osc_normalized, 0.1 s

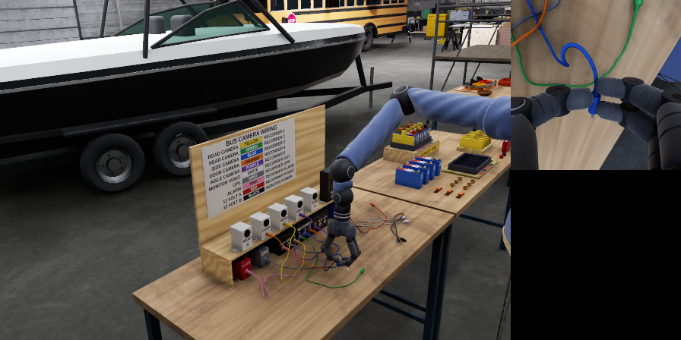R 650 -308 91, 1 14 -99, -96 26 3, 3, tips 0 -15 159, 15 10 159, -15 12 161. Base. Camera 553 1134 1012, 26 -90 -35, -97 -26 -5

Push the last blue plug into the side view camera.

[0.018, -0.128, 0.041, -0.005, 0.008, -0.186, 1.00, 0.000, 0.000, 0.000, 0.000, 0.000, 0.000, 0.000, 0.000, 0.000, 0.000, 0.000, 0.000]
